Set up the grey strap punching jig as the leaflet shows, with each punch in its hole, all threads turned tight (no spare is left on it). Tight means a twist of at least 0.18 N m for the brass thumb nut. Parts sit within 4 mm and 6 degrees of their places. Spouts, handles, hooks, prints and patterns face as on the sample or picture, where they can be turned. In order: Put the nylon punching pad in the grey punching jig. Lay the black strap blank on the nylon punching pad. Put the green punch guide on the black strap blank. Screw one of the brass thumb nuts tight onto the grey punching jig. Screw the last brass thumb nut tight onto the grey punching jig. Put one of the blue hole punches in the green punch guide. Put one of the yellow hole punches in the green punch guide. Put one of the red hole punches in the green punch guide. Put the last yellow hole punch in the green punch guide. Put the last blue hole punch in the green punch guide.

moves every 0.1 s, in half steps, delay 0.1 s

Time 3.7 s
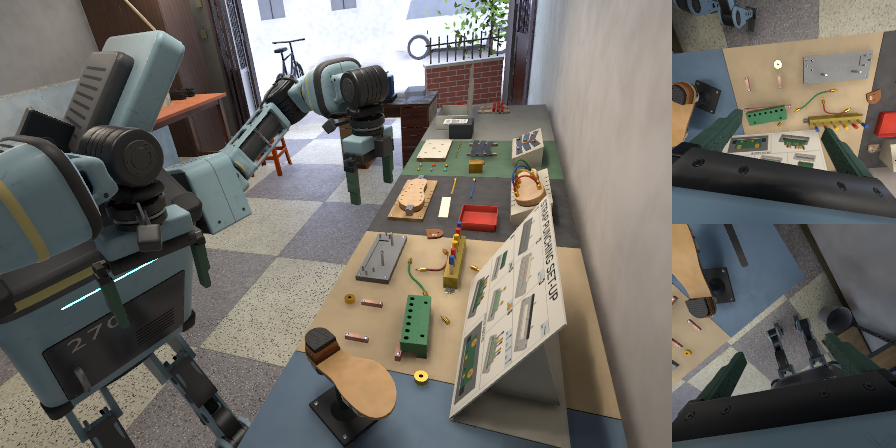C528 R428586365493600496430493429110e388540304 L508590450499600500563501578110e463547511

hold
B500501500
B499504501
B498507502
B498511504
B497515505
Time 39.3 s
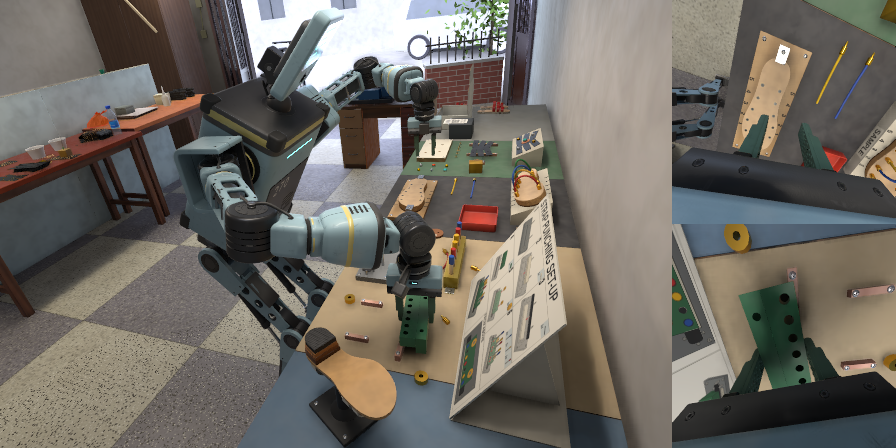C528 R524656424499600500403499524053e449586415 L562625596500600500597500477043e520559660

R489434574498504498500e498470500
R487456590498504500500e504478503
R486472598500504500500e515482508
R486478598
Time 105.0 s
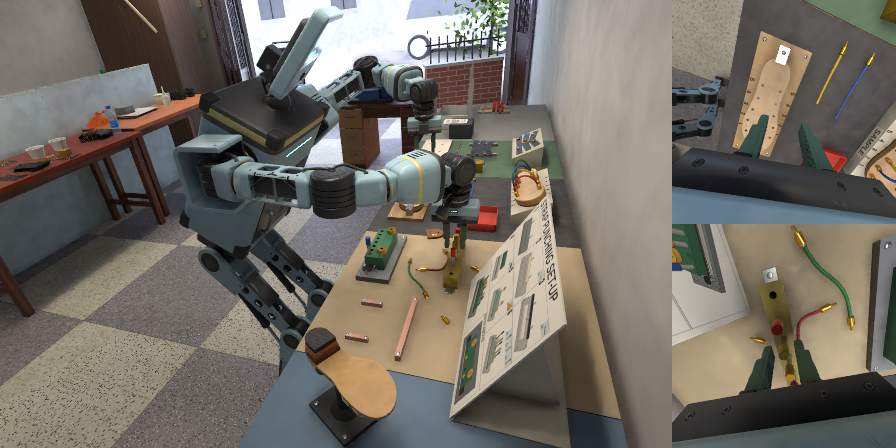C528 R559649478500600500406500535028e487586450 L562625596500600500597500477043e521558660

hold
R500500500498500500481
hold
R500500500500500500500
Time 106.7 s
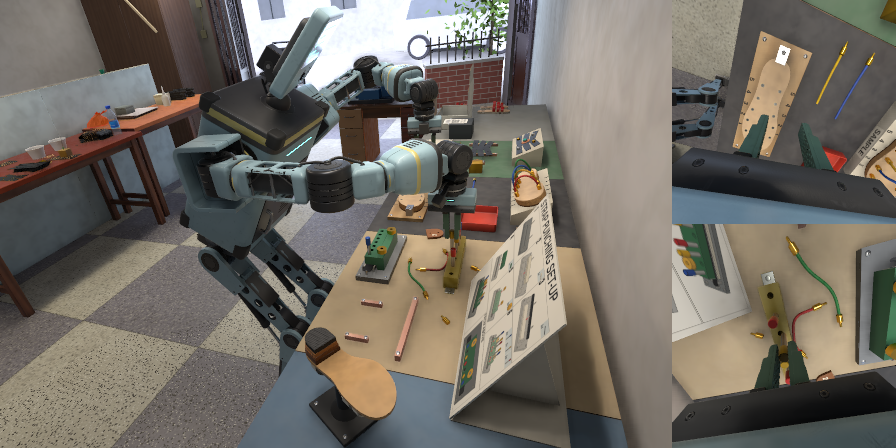C528 R554637479501600499406501535012e484579446 L562625596500600500597500477043e521558660

R408464521
R400476522
R396482523
R394486523
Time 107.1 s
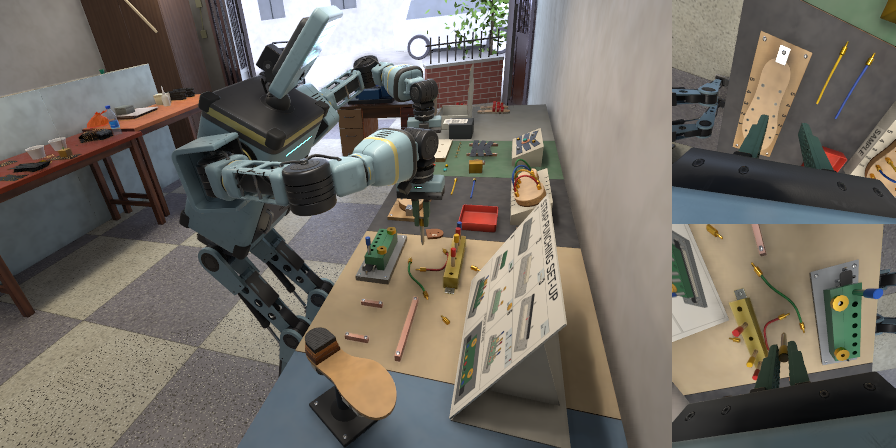C528 R533631484501600499406501535012e474575433 L562625596500600500597500477043e521558660

R394492523
R396498523e462488468
R404506522
R429518517
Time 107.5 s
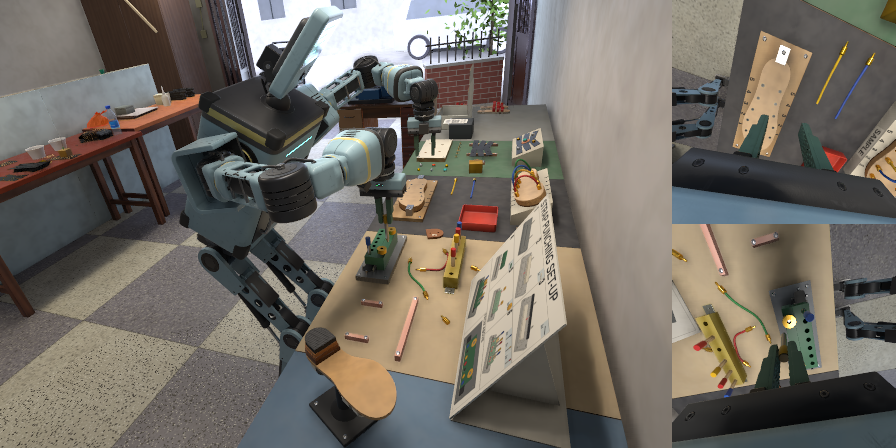C528 R511630489501600499406501535012e466573426 L562625596500600500597500477043e521558660

R457524511
R480518504
hold
hold
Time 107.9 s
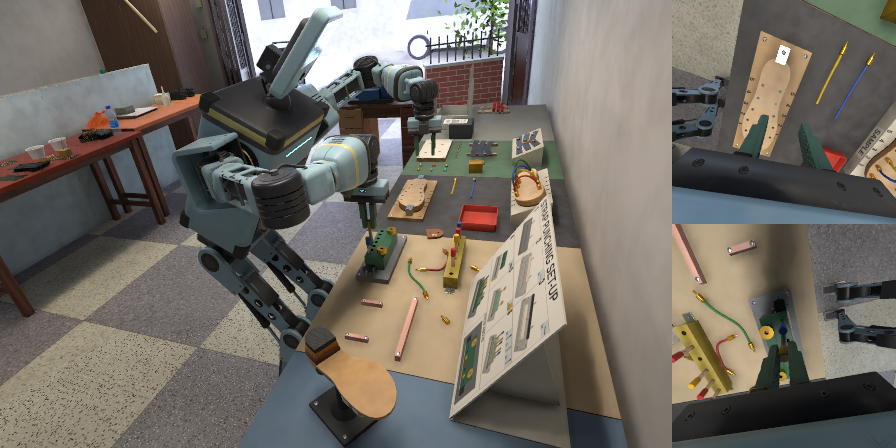C528 R505633490500600500406500535012e464575425 L562625596500600500597500477043e521558660

hold
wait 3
R500512502
R500522502498500502500
R500524500
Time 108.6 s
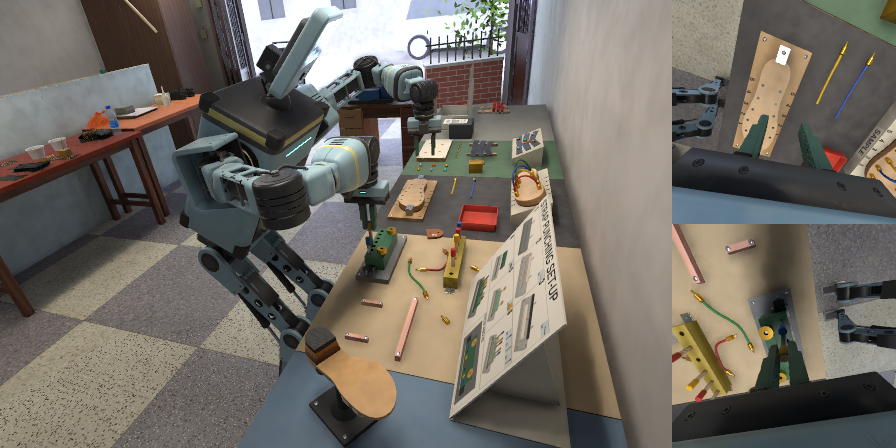C528 R505636490499600499406499535012e465576425 L562625596500600500597500477043e521558660

R500522500
R500526500
R500530500
R500528500
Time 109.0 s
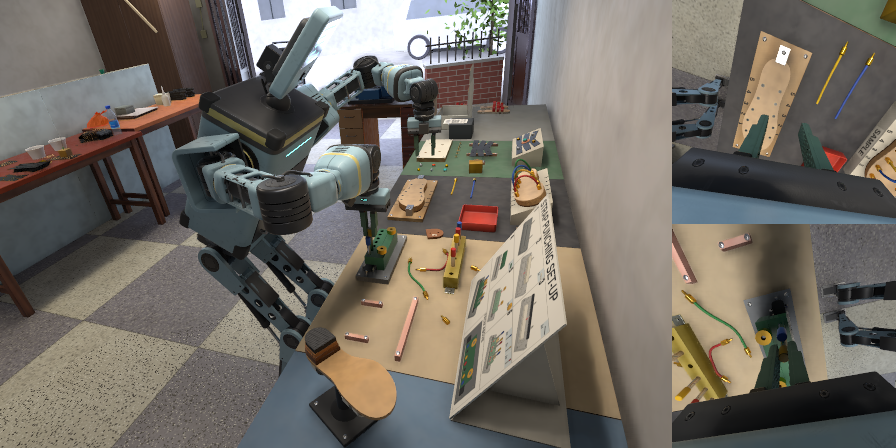C528 R505642490499600499406499535012e465580425 L562625596500600500597500477043e521558660

R500520500
R500510500
hold
hold
R500502498500500500513
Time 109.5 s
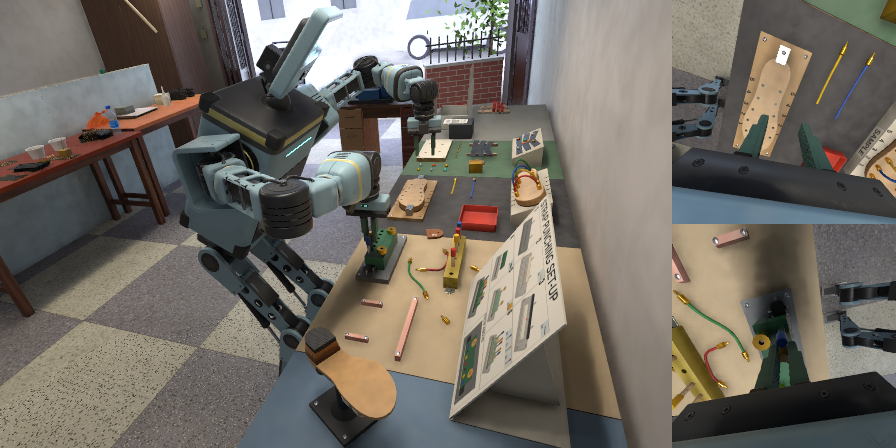C528 R505644490499600499406499535012e466581425 L562625596500600500597500477043e521558660

hold
R500502500
hold
hold
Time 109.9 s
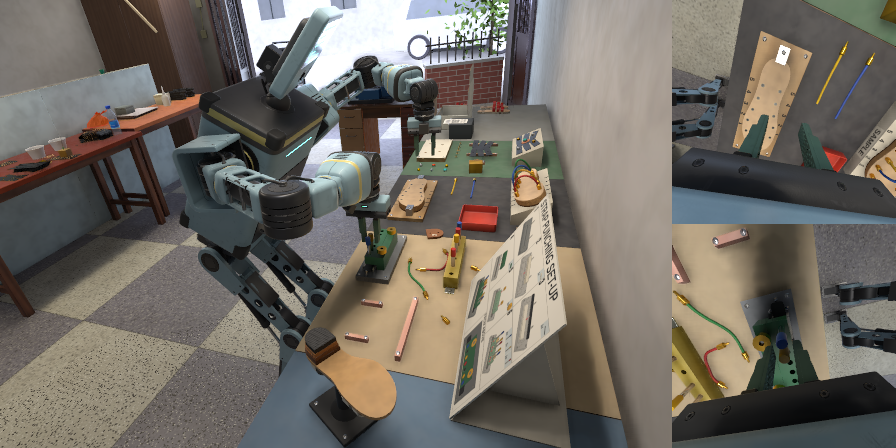C528 R505644490499600499406499535025e466581425 L562625596500600500597500477043e521558660

hold
R500480500
R504460498500500500503
R525450489
R550450480e505472505
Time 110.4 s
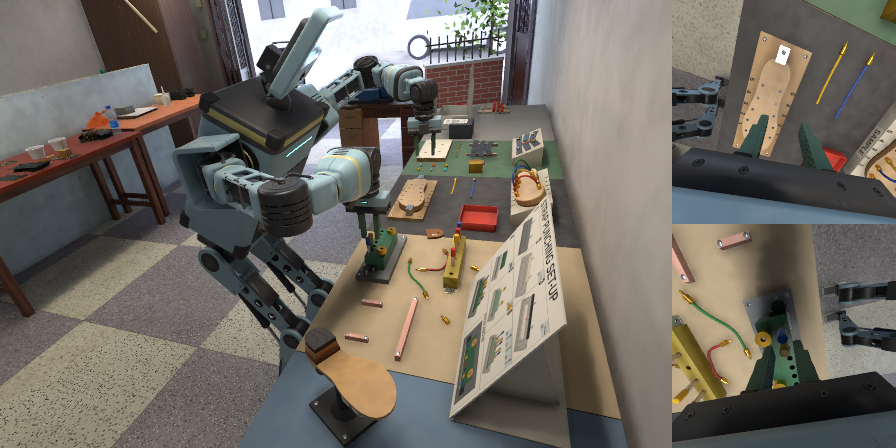C528 R506639490499600499406499535028e465578425 L562625596500600500597500477043e521558660

R571468473e514480512
R587488467e522494519
R592504465502500498500e527504523
R594510462
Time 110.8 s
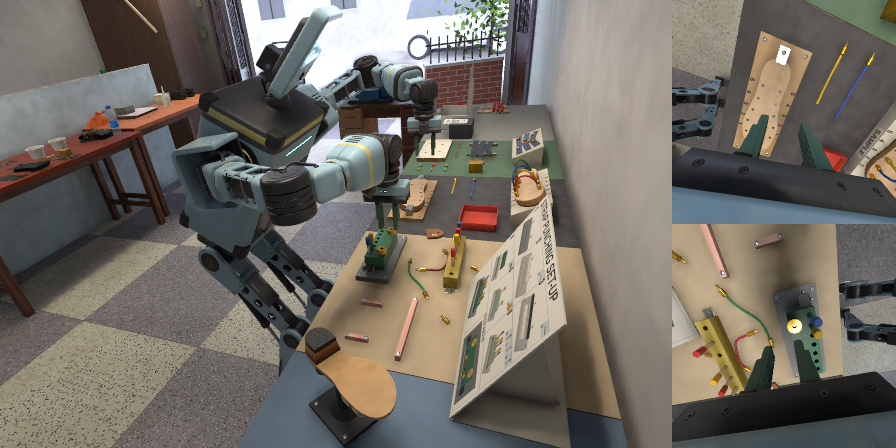C528 R520633484499600499406499535028e468575428 L562625596500600500597500477043e521558660

R592514463
R592514463
R592516463
R586518465
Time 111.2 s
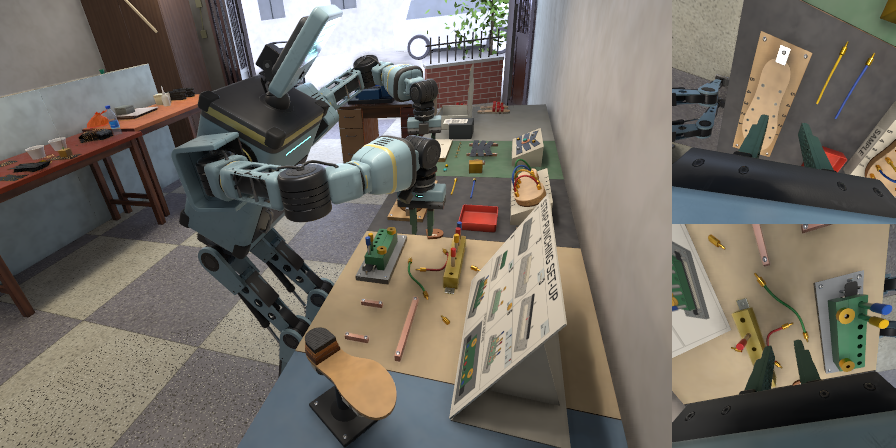C528 R541635476499600500406499535028e476578435 L562625596500600500597500477043e521558660

R567518474
R542518485
R521510493
R506504497
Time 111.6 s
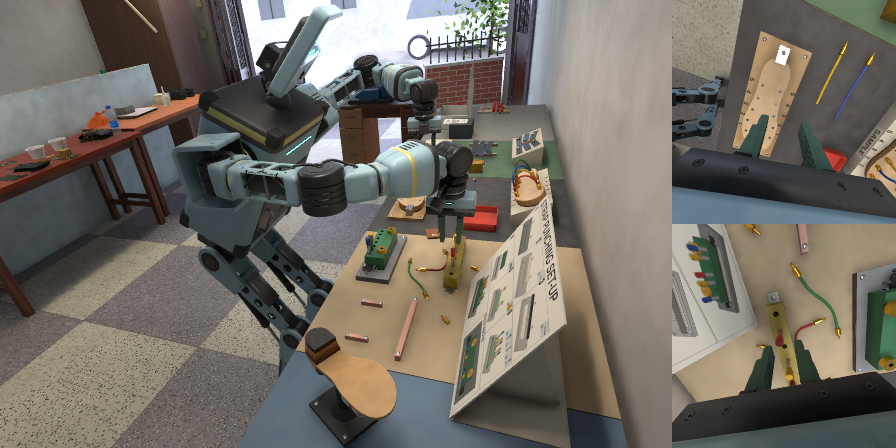C528 R555639470500600500406500535028e483581443 L562625596500600500597500477043e521557660

hold
hold
hold
hold
hold
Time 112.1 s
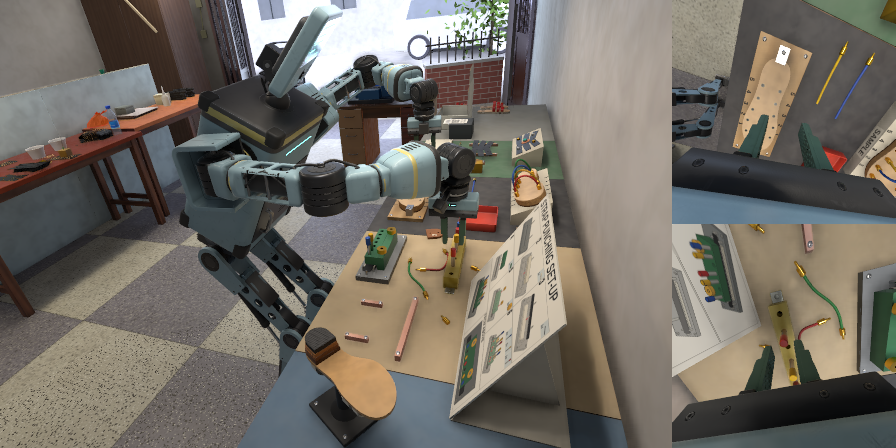C528 R556640470500600500406500535028e483581444 L562625596500600500597500477043e521558660

R500512502 Le500510500
R500524502
R500530500
R502528500
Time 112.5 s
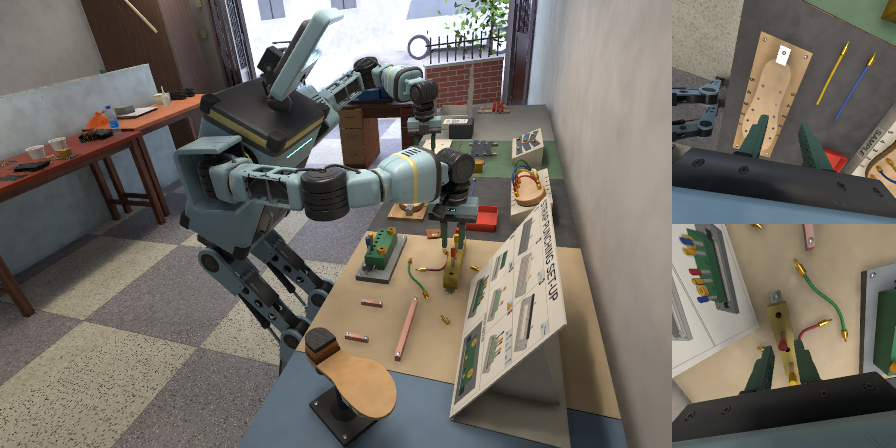C528 R556643470500600500406500535028e484583444 L562625596500600500597500477043e521559660

R500534500
R500526500
R500514500
hold
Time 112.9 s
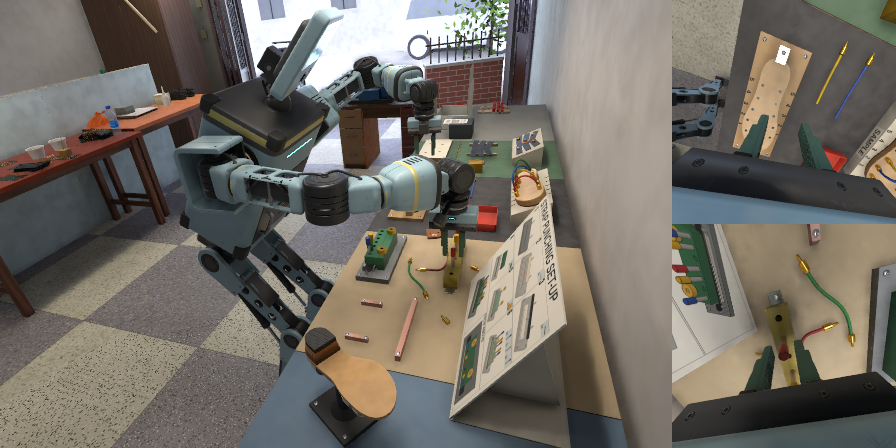C528 R556649470500600500406500535028e484586444 L562625596500600500597500477043e520559660

hold
R500500500500500500481
hold
hold
hold
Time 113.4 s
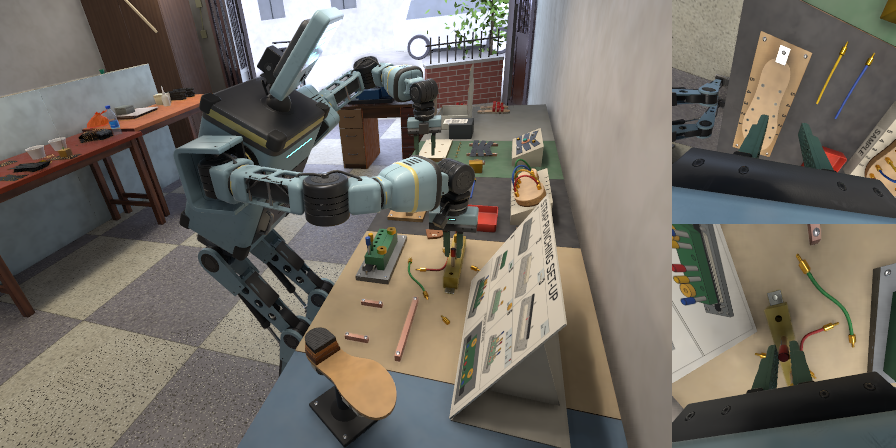C528 R556649470500600500406500535013e484587444 L562625596500600500597500477043e520559660

hold
R500500500500500500497
R500500500500500500497
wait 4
R500478500
R496456502
R481440512
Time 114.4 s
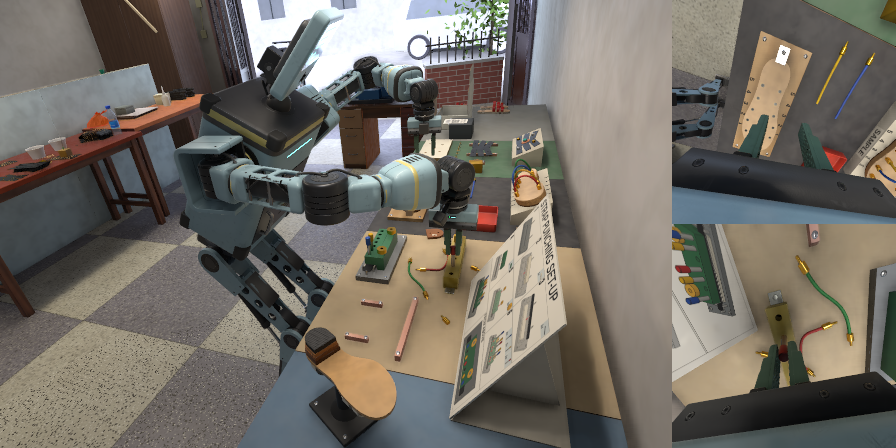C528 R556646470500600500406500535012e484586444 L562625596500600500597500477043e520559660

R461436525
R438448540500500500505
R421470550
R412484555
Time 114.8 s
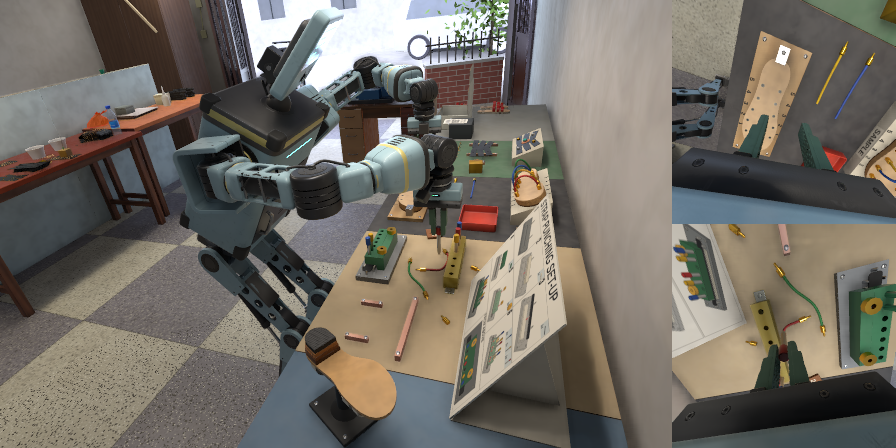C528 R546634477501600499406501535012e480579439 L562625596500600500597500477043e520559660

R412490555
R412494557e479486480
R412496557
R412498557
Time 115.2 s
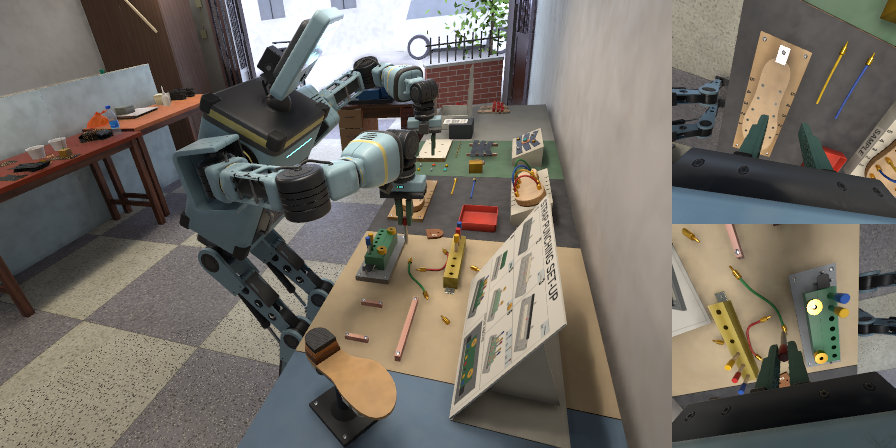C528 R526632489501600499406501535012e474577433 L562625596500600500597500477043e520559660

R416502554
R436506540
R459510527
R480506515
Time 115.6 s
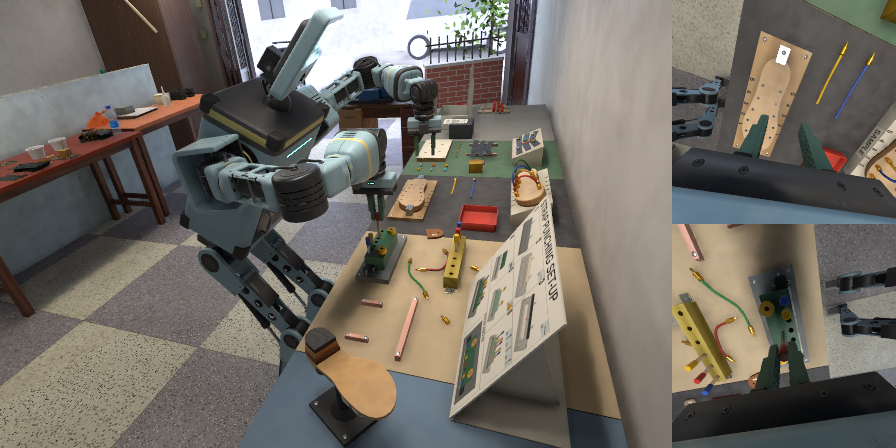C528 R510633500501600500406501535012e473577432 L562625596500600500597500477043e520559660

hold
hold
hold
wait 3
R500512500502500502500
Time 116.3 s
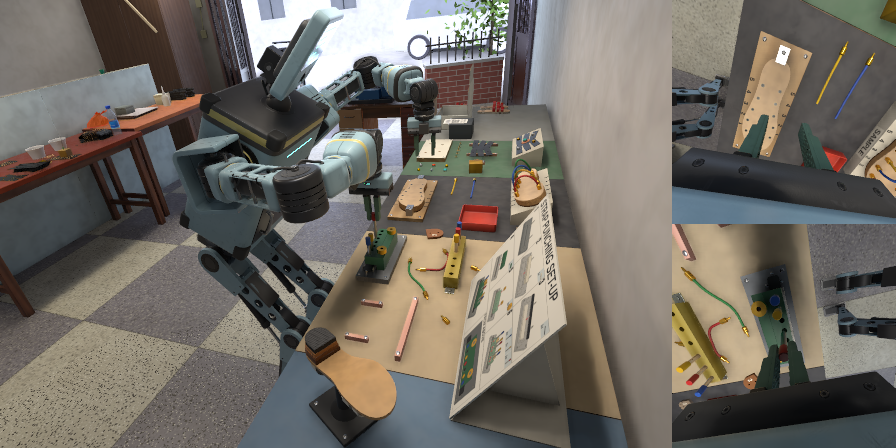C528 R509633500500600500406501535012e473577432 L562625596500600500597500477043e520559660

R500524502504500503500
R500524500
R500520500
R500526500
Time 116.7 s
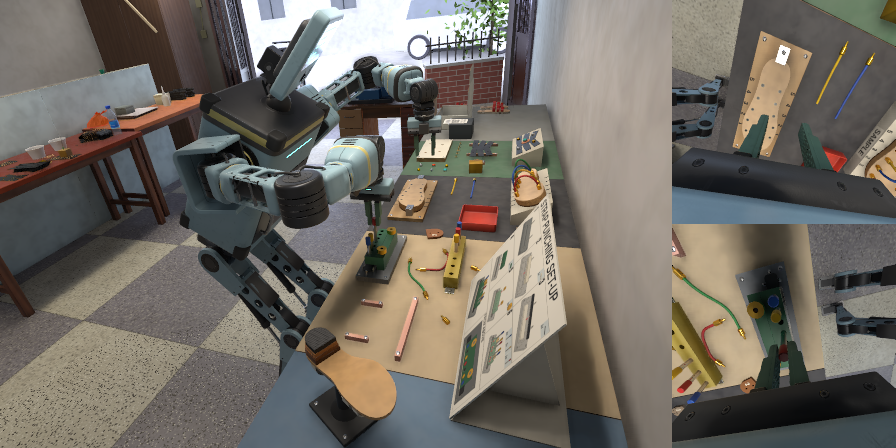C528 R509637500499600502406498535012e473579431 L562625596500600500597500477043e520559660

R500532500
R500528500
R500518500e502502504
R500508500
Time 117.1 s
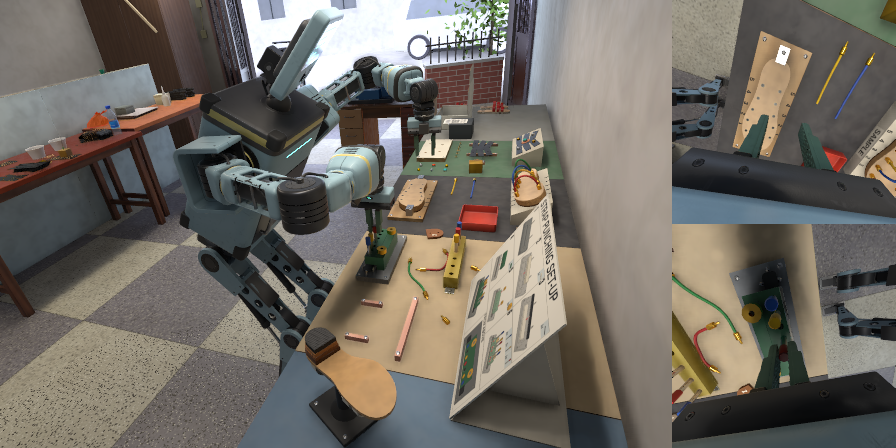C528 R509644501499600502406498535012e473583431 L562625596500600500597500477043e520559660

hold
hold
hold
R500502500500500500513
hold
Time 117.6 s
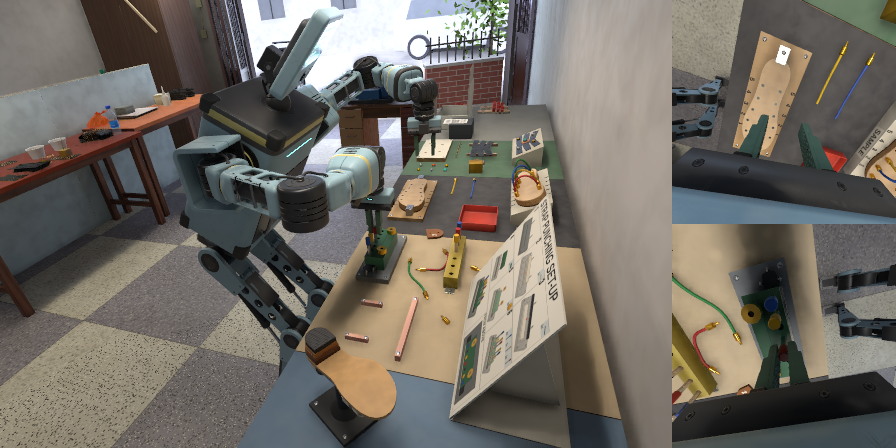C528 R509644501499600502406498535013e473582431 L562625596500600500597500477043e520559660

R500502500
hold
hold
hold
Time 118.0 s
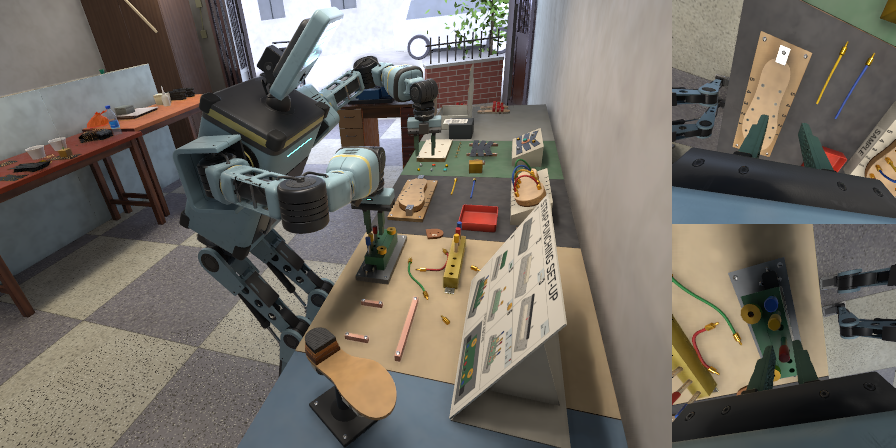C528 R509644500499600502406499535025e473583431 L562625596500600500597500477043e520559660

hold
R500480500
R504460500500500500503
R525450493
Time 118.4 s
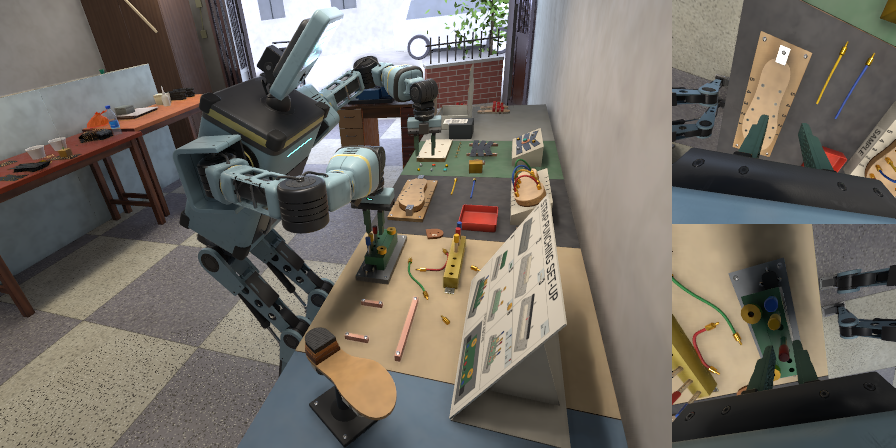C528 R509641500499600502406499535026e473580431 L562625596500600500597500477043e520558660

R553450486
R576468481
R590490477
R596504474498500498500
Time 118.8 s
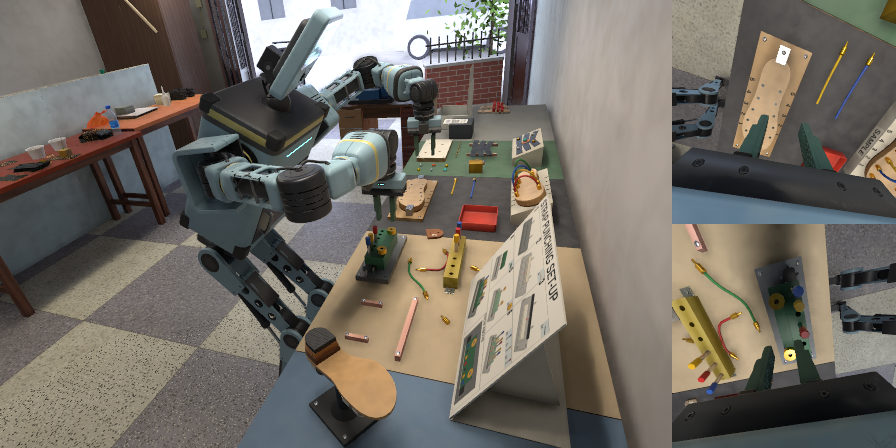C528 R522633497499600502406498535028e477578435 L562625596500600500597500477043e520558660

R598510474
R596514474
R598514474
R594516475
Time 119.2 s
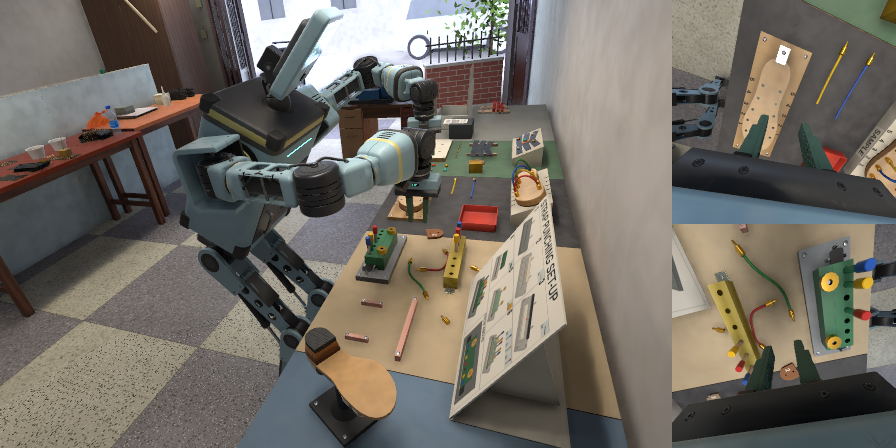C528 R543635491499600501406499535028e484580445 L562625596500600500597500477043e520558660

R588520477
R568520482
R545516489
R523510493
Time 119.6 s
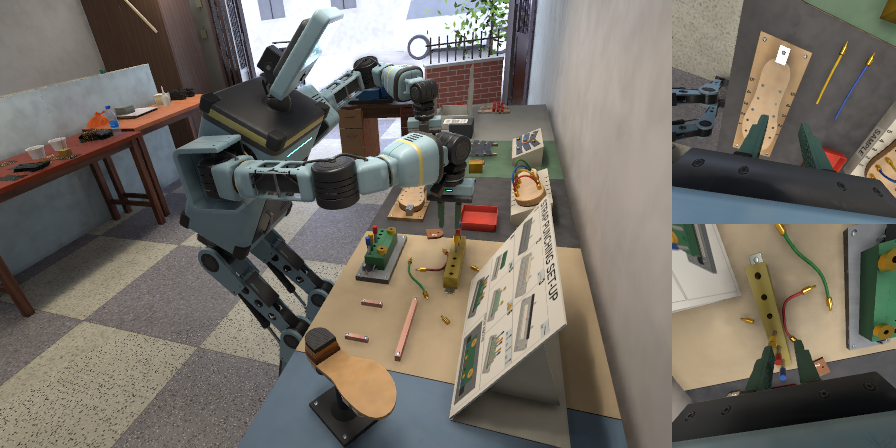C528 R560639487499600501406499535028e490583456 L562625596500600500597500477043e521558660

hold
hold
hold
hold
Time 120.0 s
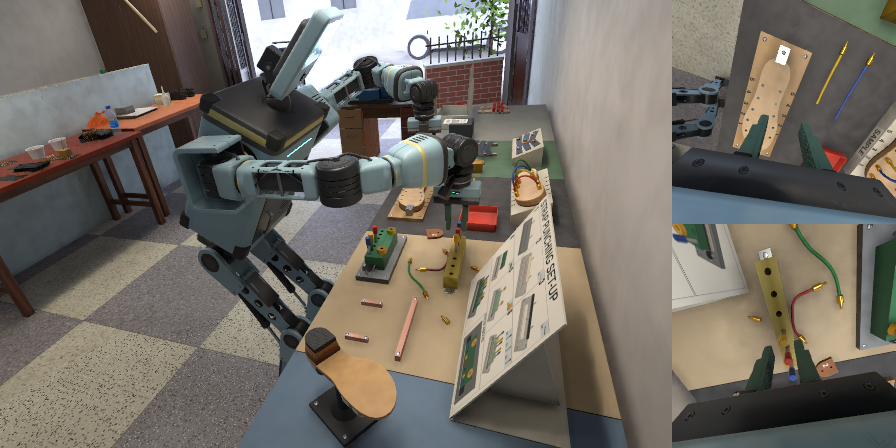C528 R562640486500600500406500535028e491583456 L562625596500600500597500477043e520558660

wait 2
R500512502
R502524502498498498500
R502532500
R500532500500500500500
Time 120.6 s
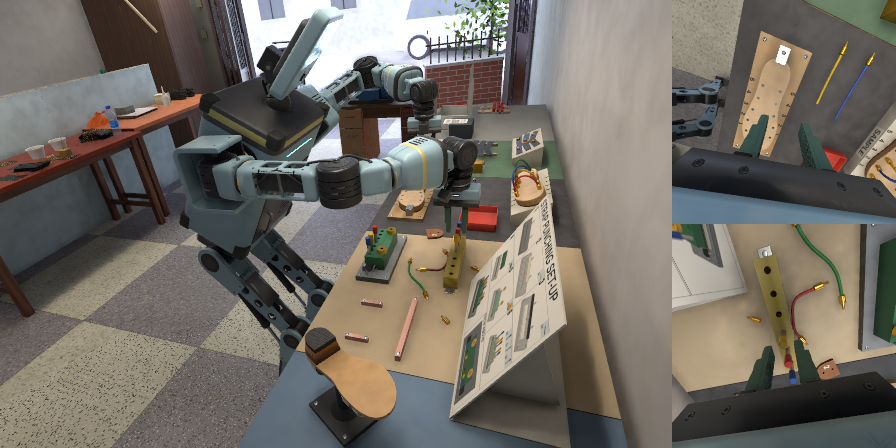C528 R562642487500600500406500535028e491584457 L562625596500600500597500477043e520559660

R500530500
R500526500
R500514500
hold
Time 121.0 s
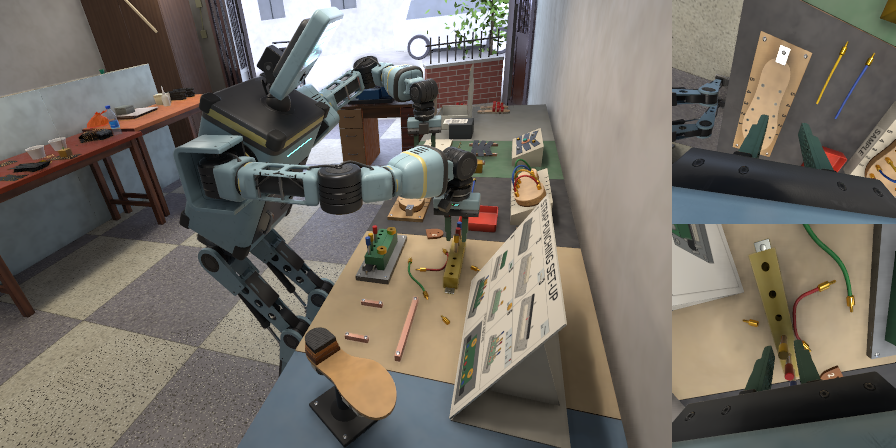C528 R562649487500600500406500534028e491588457 L562625596500600500597500477043e520559660

hold
R500500500500500500481
hold
hold
hold
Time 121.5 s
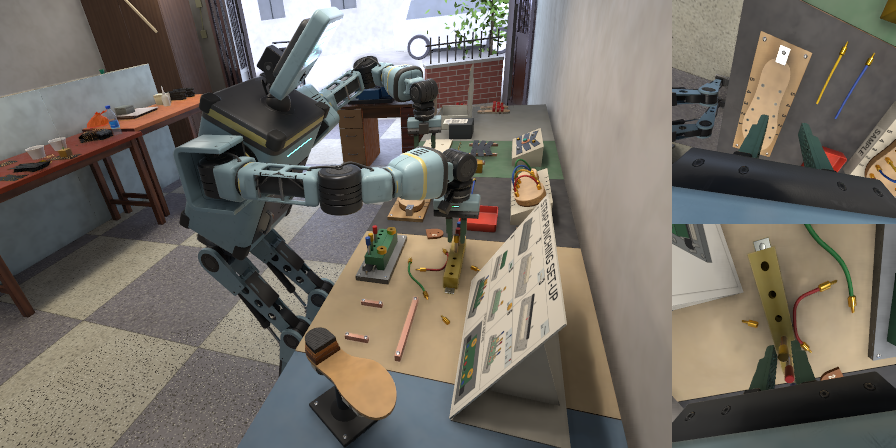C528 R562649487500600500406500534014e491588457 L562625596500600500597500477043e520559660

hold
hold
R500480500
R496456500
R481438506e492460481
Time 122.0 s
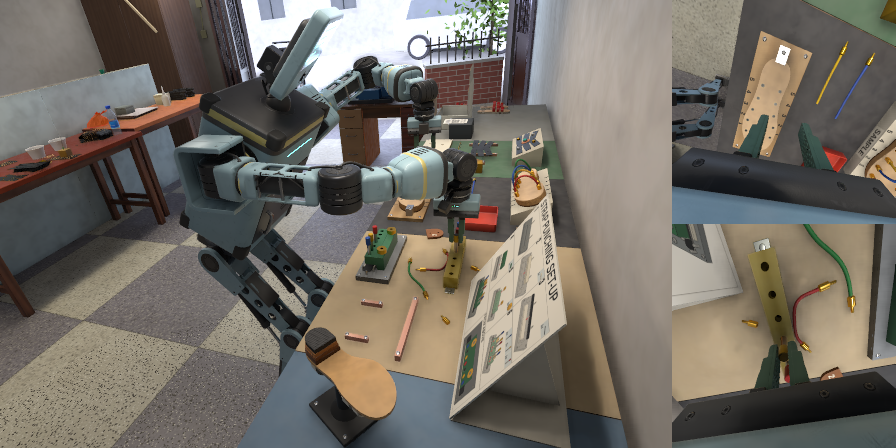C528 R562648487500600500406500534012e491587457 L562625596500600500597500477043e520559660

R458436515
R432448524
R413468531
R405484534
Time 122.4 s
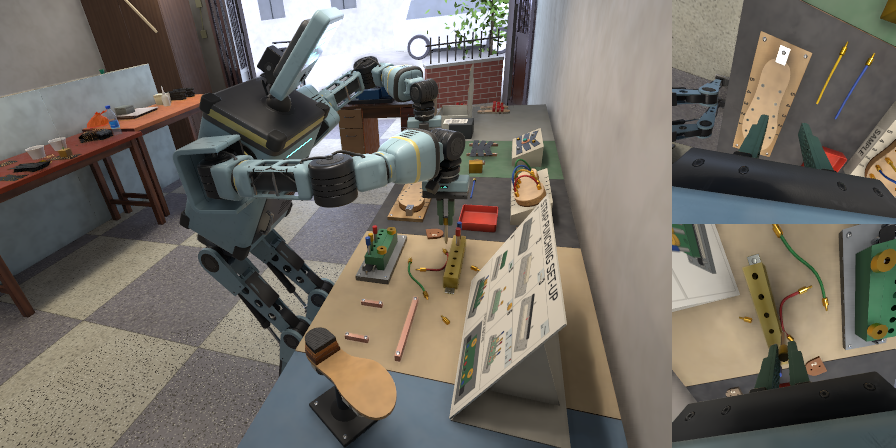C528 R553635490501600500406501534012e487579450 L562625596500600500597500477043e520559660

R404490536
R404494536
R404496536
R404498536e481492478
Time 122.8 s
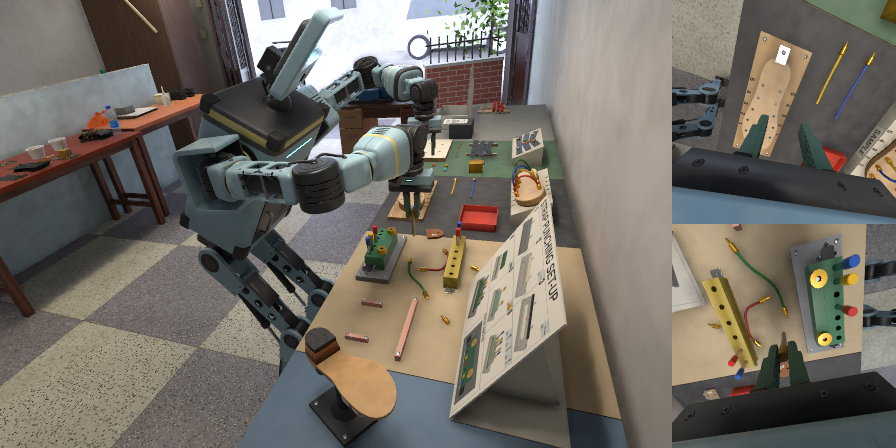C528 R530632498501600500406501534012e479577438 L562625596500600500597500477043e520559660

R409500533e484490482
R429506527e491494491
R454508518e495502495
R477508509e498502496
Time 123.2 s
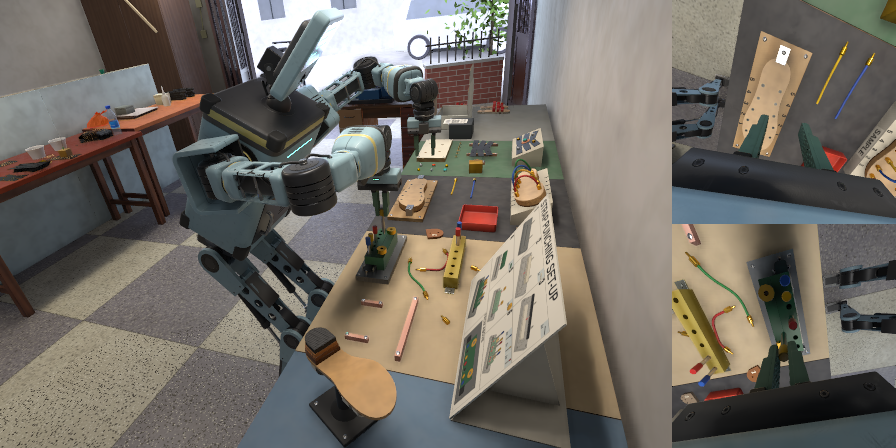C528 R514632504501600500406501534012e477575436 L562625596500600500597500477043e520559660

Re500500500
hold
hold
hold
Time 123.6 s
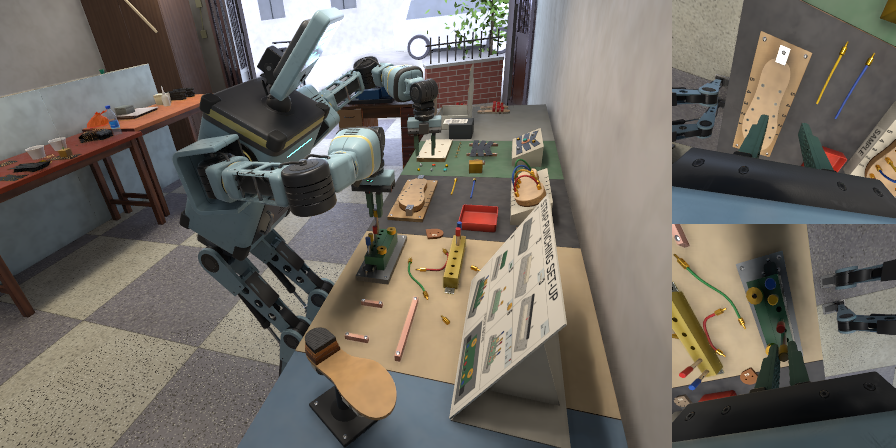C528 R511633505500600500406500535012e477576436 L562625596500600500597500477043e520559660

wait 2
R500510500
R500522500
R500524500
R500520500
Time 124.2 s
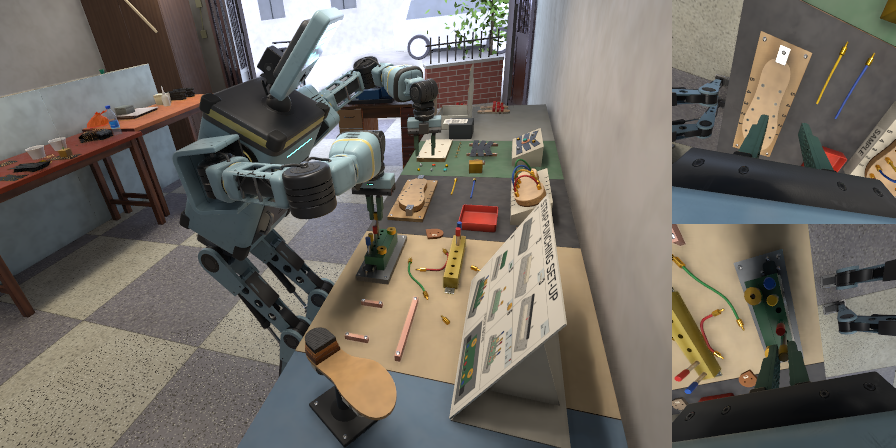C528 R511637505500600500406500535012e477578436 L562625596500600500597500477043e520559660

R500524502
R500530502
R500528500
R500520498
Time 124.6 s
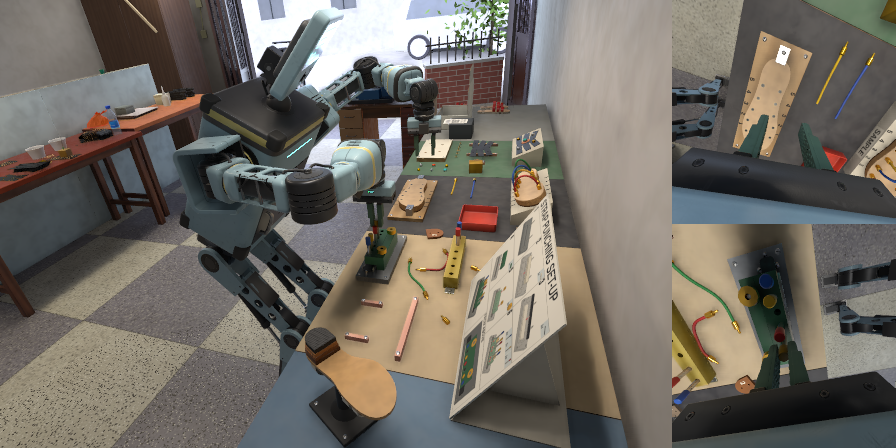C528 R510642506500600500406500535012e477580436 L562625596500600500597500477043e520559660

R500510500
hold
hold
R500502500500500500513
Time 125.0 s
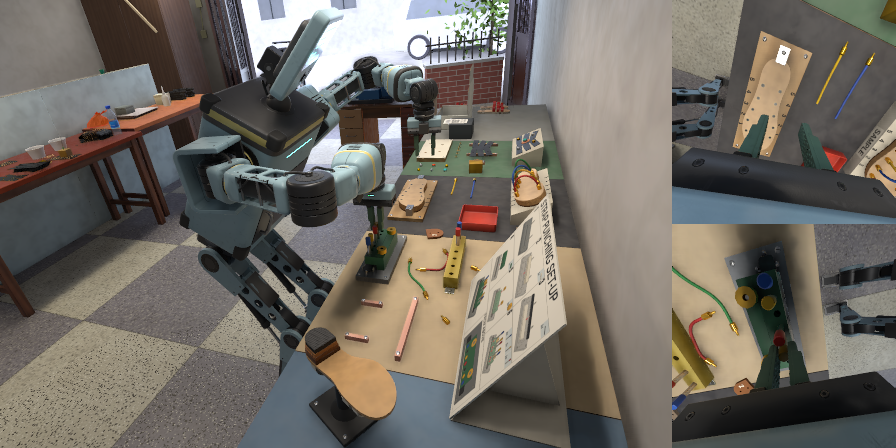C528 R510644506500600500406500534012e477582436 L562625596500600500597500477043e520559660

hold
hold
hold
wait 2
R500478500
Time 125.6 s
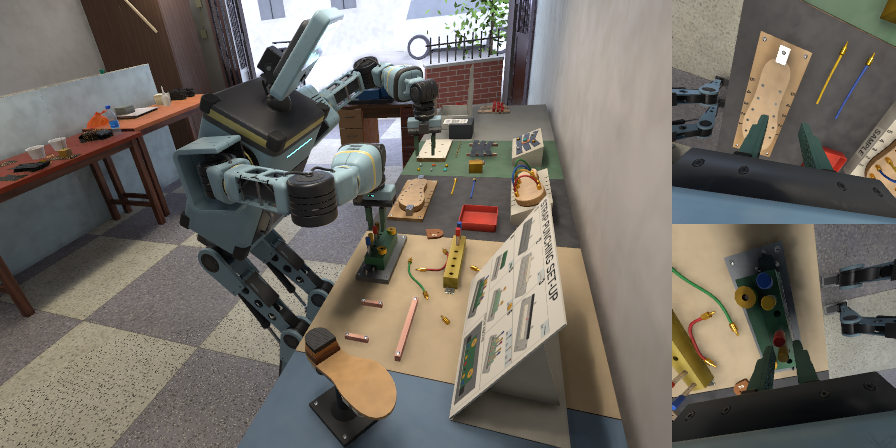C528 R510644506500600500406500534025e477582436 L562625596500600500597500477043e520559660

R504458500500500500503
R530448498
R560452497
R584470496
